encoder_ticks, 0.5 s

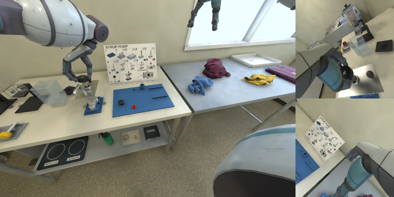R joints 40 99 20 97 98 -82 10, 601 -621 411, 0 0 -100, 100 0 0, 119, tips 21 -14 152, 30 130 154, 6 130 155. L joints 143 2 -119 66 98 -113 137, 819 0 197, -8 12 -99, -8 -99 -12, 43, tips 22 -27 153, 34 -90 154, 9 -91 155. Torso joints 391. Base. Camera 220 -45 479, 62 -40 -68, -54 -84 0
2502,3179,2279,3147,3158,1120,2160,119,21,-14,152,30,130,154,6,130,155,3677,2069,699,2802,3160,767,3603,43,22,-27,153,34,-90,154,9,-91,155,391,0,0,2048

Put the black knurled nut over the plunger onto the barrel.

2502,3180,2279,3146,3158,1120,2160,119,21,-14,152,30,130,154,6,130,155,3682,2118,720,2871,3163,843,3667,28,23,-45,150,33,-81,152,9,-83,153,391,0,0,2048
